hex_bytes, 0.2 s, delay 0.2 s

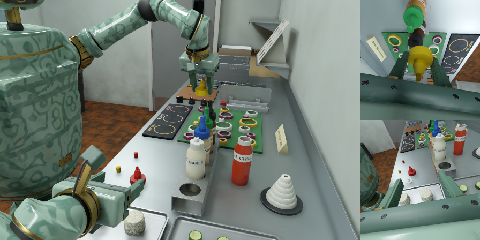R -110 316 426, 24 30 92, 97 1 -25, 72. L 79 246 835, 18 93 33, -87 0 49, 46. Base. Camera 1387, 1 39 92, 100 -2 0

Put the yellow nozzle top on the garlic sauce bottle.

7D38F1A2180080080057E9E96C77748717F2955AA2800800800
